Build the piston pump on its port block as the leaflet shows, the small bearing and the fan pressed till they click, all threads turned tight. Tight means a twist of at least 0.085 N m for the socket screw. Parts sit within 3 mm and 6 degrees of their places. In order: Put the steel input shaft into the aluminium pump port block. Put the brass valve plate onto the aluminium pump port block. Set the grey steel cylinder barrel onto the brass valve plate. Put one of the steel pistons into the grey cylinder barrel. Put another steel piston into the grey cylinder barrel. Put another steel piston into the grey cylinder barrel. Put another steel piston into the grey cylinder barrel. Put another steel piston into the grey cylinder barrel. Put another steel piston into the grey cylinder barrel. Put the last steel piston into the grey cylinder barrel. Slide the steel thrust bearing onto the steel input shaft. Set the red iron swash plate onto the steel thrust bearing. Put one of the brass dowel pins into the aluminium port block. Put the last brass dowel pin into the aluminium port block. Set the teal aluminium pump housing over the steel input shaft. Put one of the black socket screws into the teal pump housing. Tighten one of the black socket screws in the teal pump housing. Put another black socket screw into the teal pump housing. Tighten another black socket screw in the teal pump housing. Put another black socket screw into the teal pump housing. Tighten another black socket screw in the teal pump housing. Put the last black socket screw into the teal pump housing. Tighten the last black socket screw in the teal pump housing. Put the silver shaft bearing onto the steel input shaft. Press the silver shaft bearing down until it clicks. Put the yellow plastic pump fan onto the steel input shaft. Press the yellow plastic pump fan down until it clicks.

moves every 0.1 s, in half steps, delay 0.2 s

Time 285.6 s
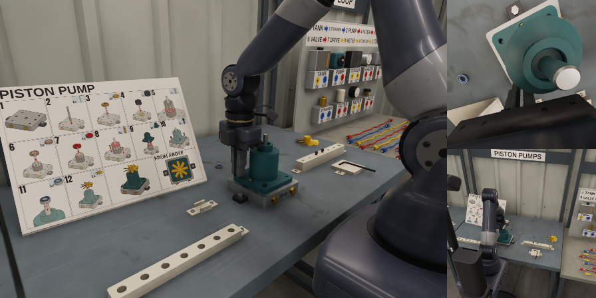C520 R506577415501600499541499409009e546453380

R502498504501608502500
R502498504500610500500
R504498503500610500500
R504498503500600500500
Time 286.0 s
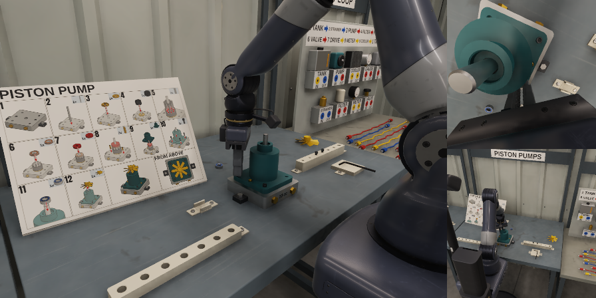C520 R506577416500600499470500405009e546453380

R504498503500564500500
hold
hold
hold
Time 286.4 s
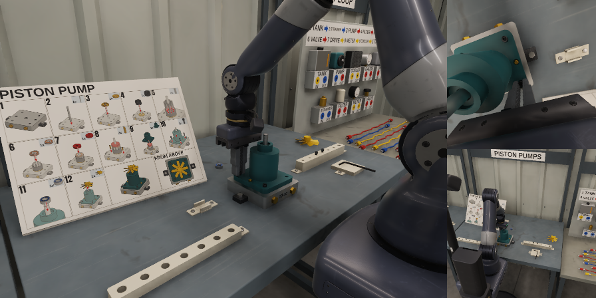C520 R506577416501600499422500438009e546453381

R499498498500454500510
R498498496500408500505
R500500496500394500500
R503500496500392500500
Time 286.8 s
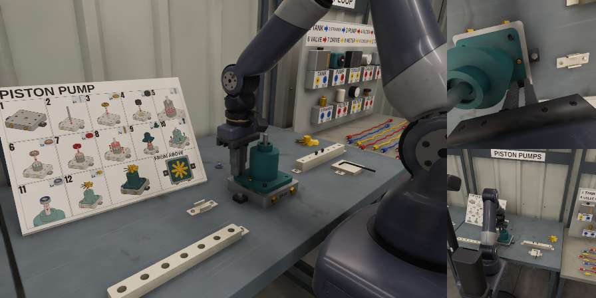C520 R506577416501600499438500421015e546453380

R503498496500392500500
R502498495500392500500
R502500495500392500500
R503500496498408501486
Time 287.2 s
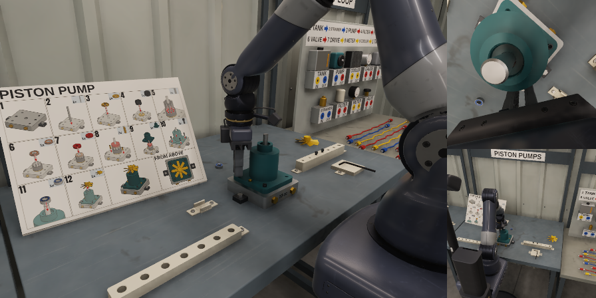C520 R506577415501600500526499403014e546453380

R502498499498482501500
R501498502500564500500
R500498504500602500500
R502498504500608500500
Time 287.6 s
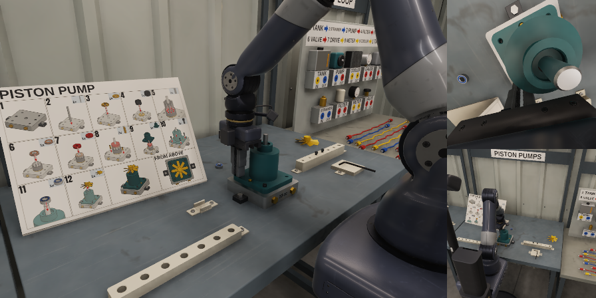C520 R506577415500600499539499408008e546453380

R502498504500608500500
R502498504500608500500
R504498503500608500500
R504498503500594500510
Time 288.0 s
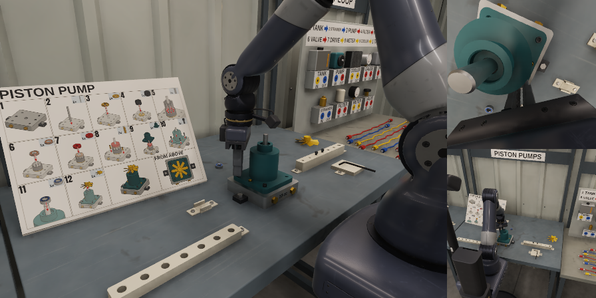C520 R506577416500600499470499405008e546453380

R503498501500518500505
R501498497500436500500
R500500496500398500500
R500500496500392500500
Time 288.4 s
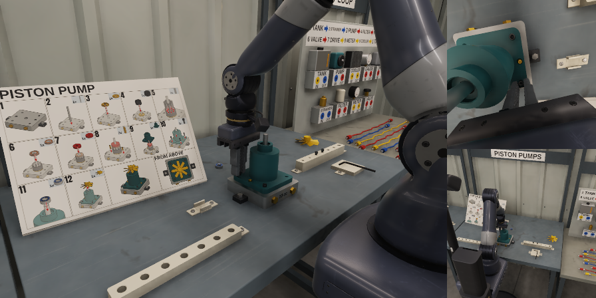C520 R506577416500600499439499421013e546453381

R500500496500390500500
R502498495501390502500
R503498496501392502500
R504498498500406500487
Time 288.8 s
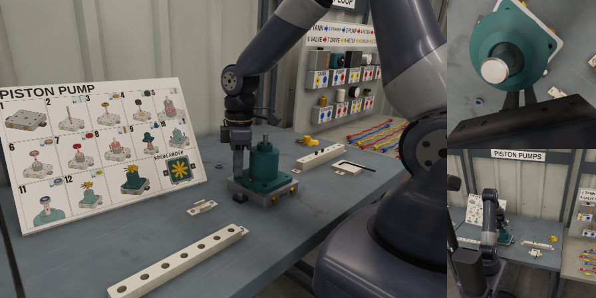C520 R506577415500600499526499403013e546453380

R502500499500484500500
R501500502500564500500
R500500504500602500500
R500500504500608500500
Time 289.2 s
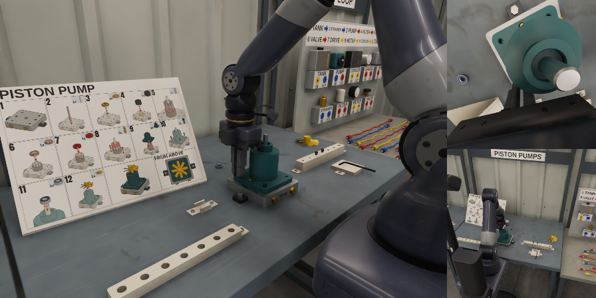C520 R506577415500600499548499412009e546453380

R502500504500610500500
R502500504500608500500
R504500503500608500500
R504500503500594500510
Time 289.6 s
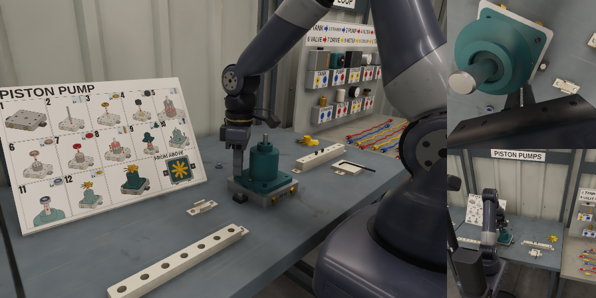C520 R506577416500600499470499405009e546453380

R503500501500516500505
R499498498500436500500
R498498496500398500500
R500498496500392500500
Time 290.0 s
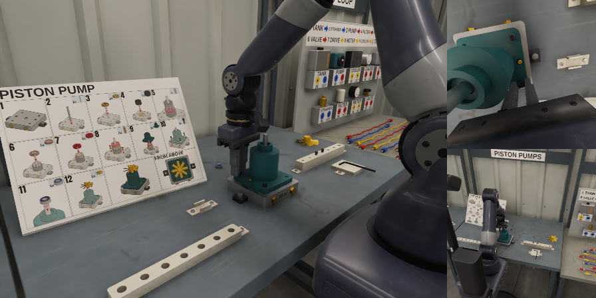C520 R506577416500600499439500421014e546453381

R502500495500392500500
R502500495500392500500
R503498496500392500500
R504498498501406502486
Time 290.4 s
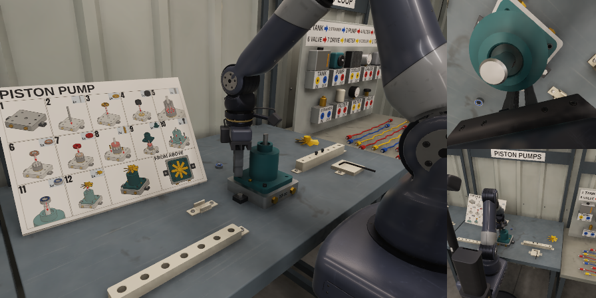C520 R506577415501600499515499401014e546453380

R502500499500482500500
R501500502500564500500
R500500504500602500500
R500500504500608500500
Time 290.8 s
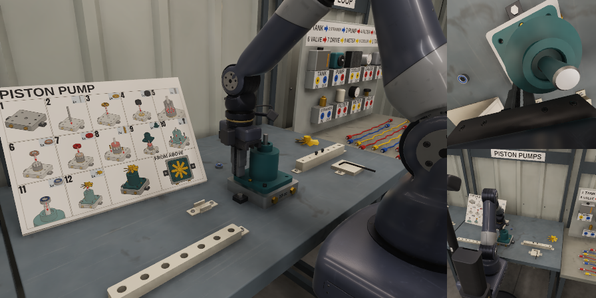C520 R506577415500600499540499408009e546453380

R502500504500608500500
R502500504500608500500
R504500503500610500500
R504500503500594500510
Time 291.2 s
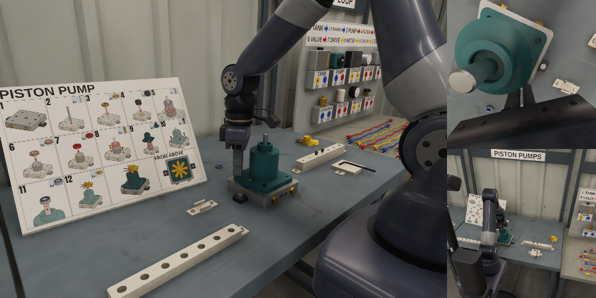C520 R506577416500600499470499405008e546453380

R503500501500516500505
R499498498500436500500
R500498496500398500500
R500498496500392500500
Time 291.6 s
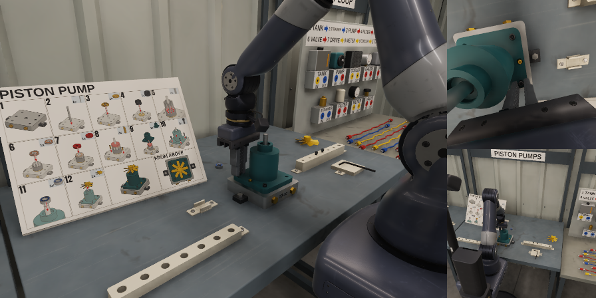C520 R506577416501600499447500415013e546453380

R500500496501392502500
R503500496501392502500
R504498496500394500500
R503498496500406500486
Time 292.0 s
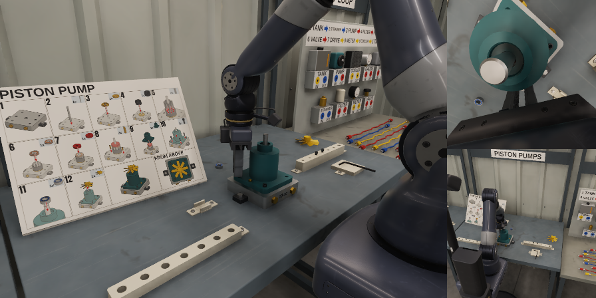C520 R506577415500600499516499401013e546453380

R502500499500484500500
R501500502500564500500
R500500504500600500500
R502500504500608500500
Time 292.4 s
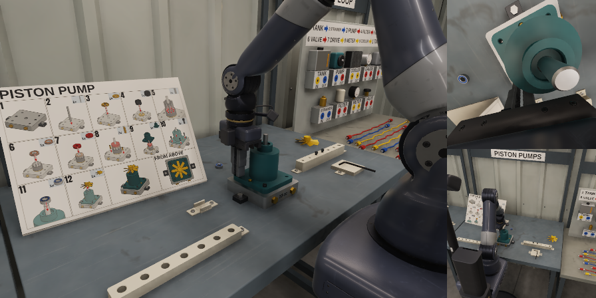C520 R506577415500600499548499412008e546453380

R502500504500608500500
R502500504500608500500
R504498503500608500500
R504498503500594500510
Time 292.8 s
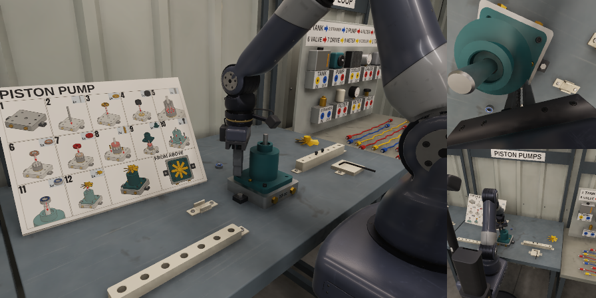C520 R506577416500600500461500408008e546453380

R503498501500518500506
R501498497500436500500
R500500496500398500500
R500500496500392500500
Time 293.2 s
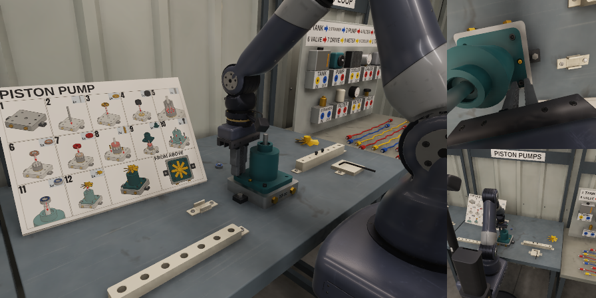C520 R506577416501600499439500421014e546453380

R500500496500392500500
R500498496500392500500
R503498496500392500500
R505500497500406500486
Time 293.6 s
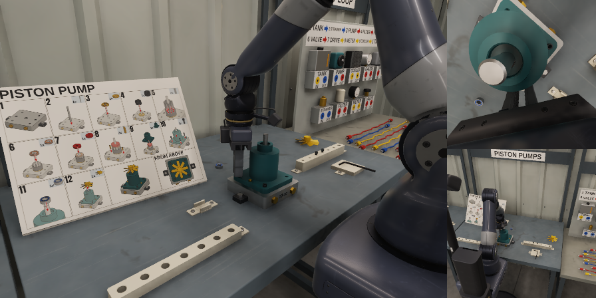C520 R506577415501600500525499403014e546453380

R502500499500482500500
R499498503500564500500
R499498503500602500500
R500498504500608500500
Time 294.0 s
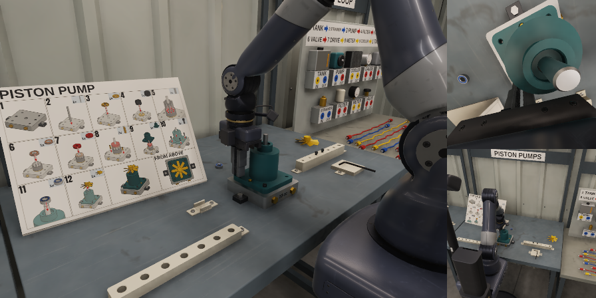C520 R506577415501600499540499408009e546453380

R502498504500608500500
R502498504500610500500
R502498504500608500500
R504498503501600502500
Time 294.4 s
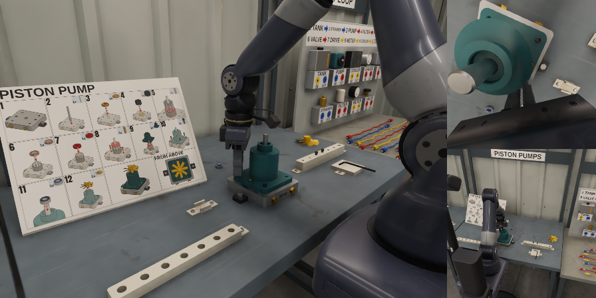C520 R506577416501600499470499405008e546453380

R504498503501564502500
hold
hold
hold
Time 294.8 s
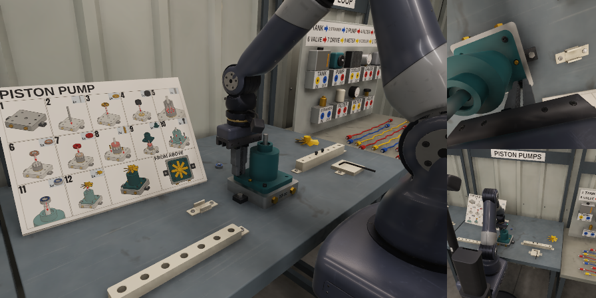C520 R506577416500600499422500438008e546453380

R499498498500454500510
R499498498500408500505
R498498496500392500500
R500498496500394500500
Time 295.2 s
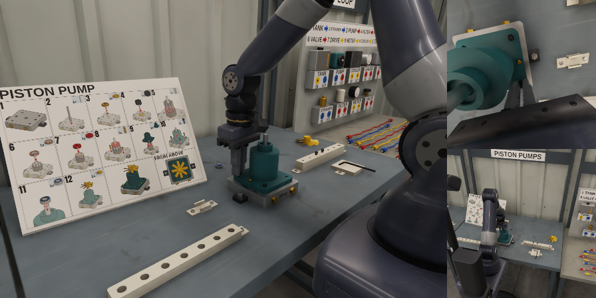C520 R506577416500600499439500421014e546453380

R502500495500392500500
R503500496500392500500
R503500496500390500500
R503498496500406500487
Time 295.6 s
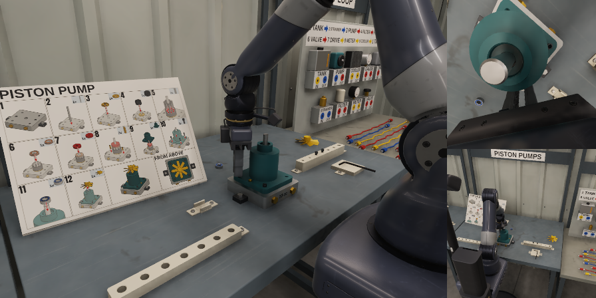C520 R506577415500600499515499401013e546453380

R502498499500484500500
R501500502500564500500
R500500504500600500500
R500500504500610500500
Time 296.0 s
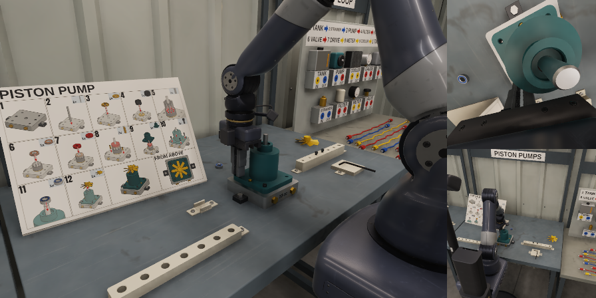C520 R506577415501600499548499413009e546453380

R502500504500608500500
R502500504500608500500
R504498503500608500500
R504498503500594500510
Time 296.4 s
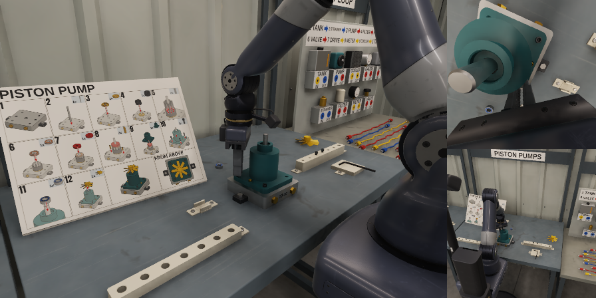C520 R506577416500600499470499405008e546453380

R503498501500516500505
R501498497500436500500
R500500496500400500500
R500500496500390500500
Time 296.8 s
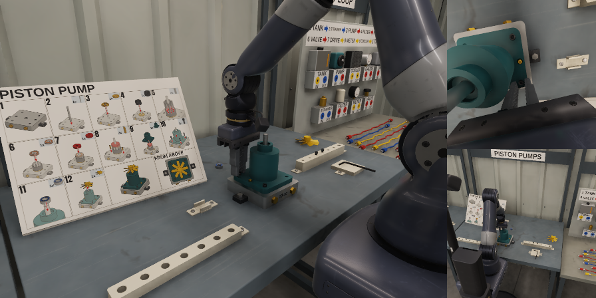C520 R506577416500600499446499416013e546453380

R500500496501390502500
R502498495501392502500
R503498496500392500500
R504500498500408500487
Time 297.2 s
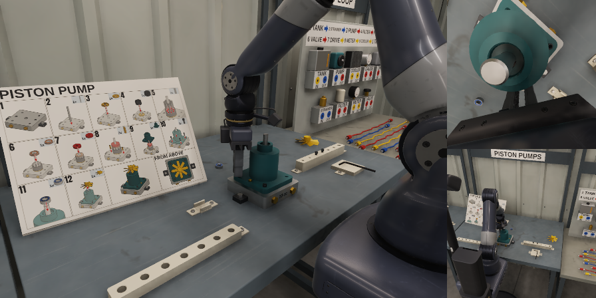C520 R506577415500600499516499401013e546453380

R502500499500484500500
R501498502500564500500
R500498504500602500500
R500498504500608500500
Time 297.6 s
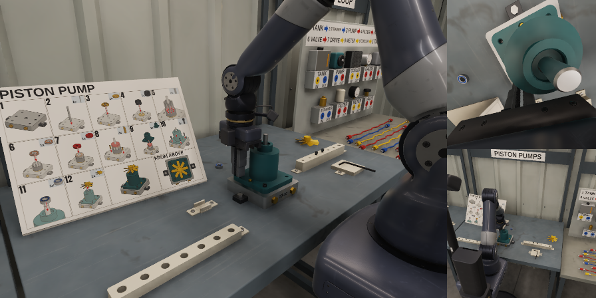C520 R506577415500600499548499413008e546453380

R502498504500608500500
R502498504500610500500
R504498503500608500500
R504498503500592500510
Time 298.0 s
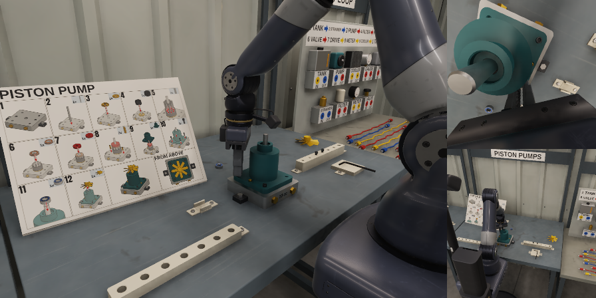C520 R506577416500600499460499409008e546453380

R503498501500516500505
R501498497500436500500
R500498496500400500500
R500500496500392500500
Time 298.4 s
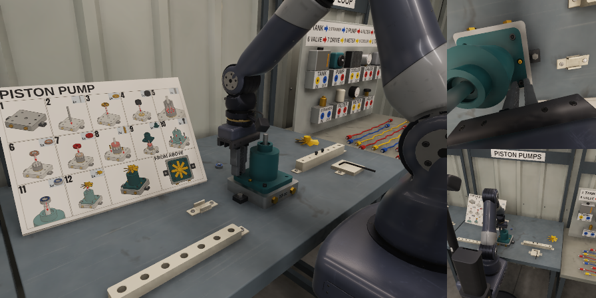C520 R506577416500600499439499421013e546453381

R500500496500392500500
R502500495500392500500
R503498496500392500500
R504498498501406502487
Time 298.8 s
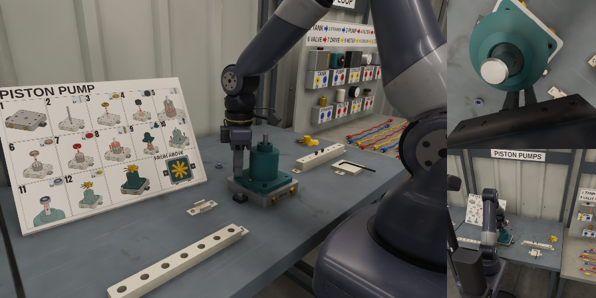C520 R506577415501600499526499403013e546453380

R502500499501484502500
R501500502500564500500
R500500504500600500500
R500500504500608500500
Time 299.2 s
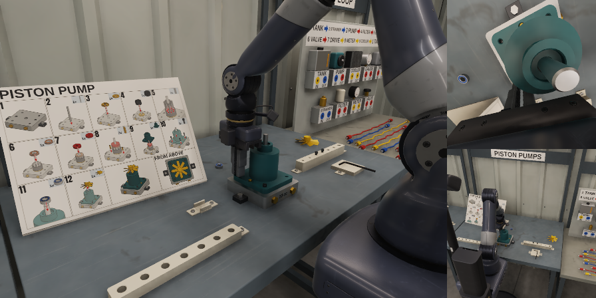C520 R506577415500600499540499408008e546453380

R502500504500608500500
R502500504500610500500
R504498503500610500500
R504498503500592500510
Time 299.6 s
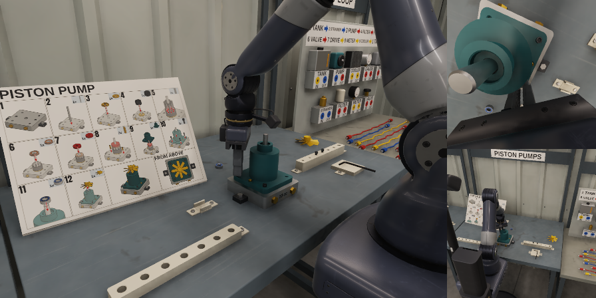C520 R506577416500600499470500405008e546453380

R503498501500518500505
R501498497500436500500
R500500496500398500500
R500500496500392500500
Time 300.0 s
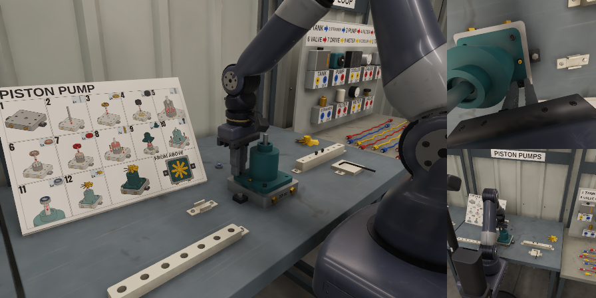C520 R506577416500600499439500421013e546453380

R500500496500392500500
R502498495500392500500
R503498496500392500500
R504500498500406500487
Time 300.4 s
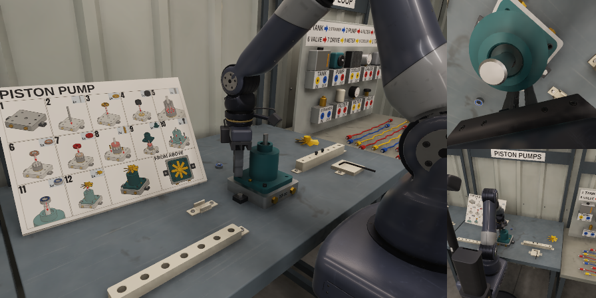C520 R506577415501600499515499401013e546453380

R502500499500482500500
R501500502500564500500
R500500504500602500500
R500498504500608500500
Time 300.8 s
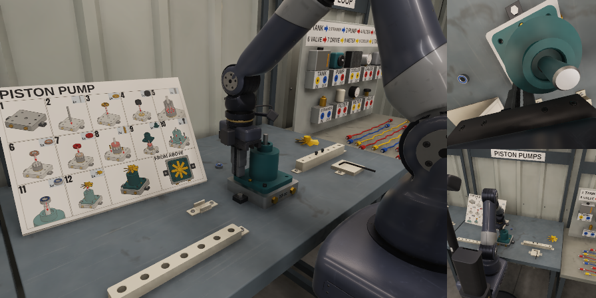C520 R506577415501600499539499408009e546453380

R502498504500608500500
R502498504500608500500
R504498503500608500500
R504498503500592500510
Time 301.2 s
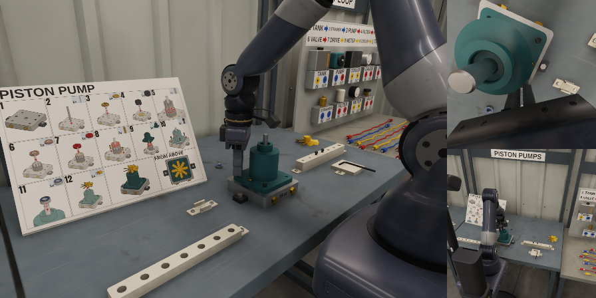C520 R506577416501600499469499405009e546453380

R503498501500518500505
R499498498500436500500
R498500496500398500500
R500500496501394502500
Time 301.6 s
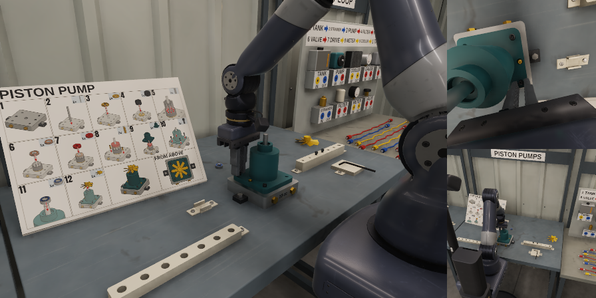C520 R506577416501600499439500421014e546453381

R502500495501392502500
R502498495500390500500
R503498496500390500500
R504500498500406500486
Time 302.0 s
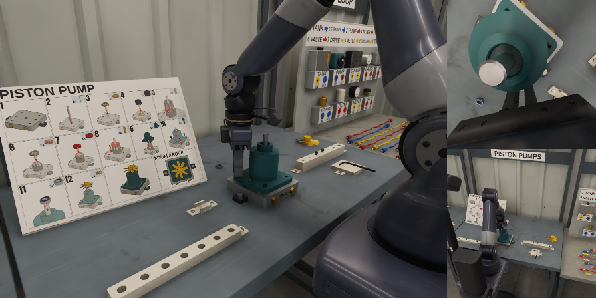C520 R506577415500600499515499401014e546453380

R504500498500482500500
R501500502500564500500
R500498504500602500500
R500498504500610500500
